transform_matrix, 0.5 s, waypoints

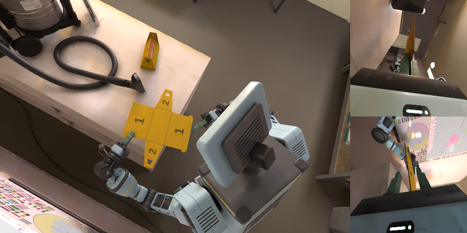R 350 11 118, -5 100 -1, -1 1 100, 40. L 495 294 122, 39 -92 -1, 1 0 100, 2. Base. Camera 221 389 1129, 22 -30 -93, -55 -82 14
right matrix: -0.999 -0.012 -0.049 0.350 -0.050 0.007 0.999 0.011 -0.012 1.000 -0.007 0.118; gripper: 0.040
left matrix: 0.919 0.011 0.393 0.495 0.393 -0.005 -0.919 0.294 -0.008 1.000 -0.009 0.122; gripper: 0.002
base: 0.000 0.000 0.000

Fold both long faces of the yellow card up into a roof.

right matrix: -0.998 -0.025 -0.050 0.363 -0.050 0.001 0.999 0.047 -0.025 1.000 -0.002 0.116
left matrix: 0.919 0.011 0.393 0.495 0.393 -0.002 -0.919 0.294 -0.009 1.000 -0.006 0.122; gripper: 0.000
